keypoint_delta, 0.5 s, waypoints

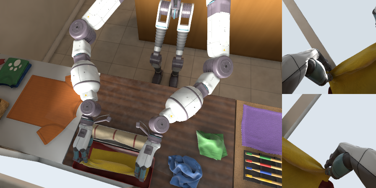R -342 911 106, -16 77 -62, -20 -64 -75, 0, tips 20 45 154, 32 61 155, 5 61 154. L -63 913 35, -20 77 -61, 25 64 73, 0, tips 20 -46 153, 32 -66 155, 6 -66 155. Base. Camera 1812, -6 89 45, 100 7 0

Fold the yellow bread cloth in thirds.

R500501502498495493498493494t505533486i496480491m501492496 L500500501499495494499494495t505470487i497522490m500511495 B500500500
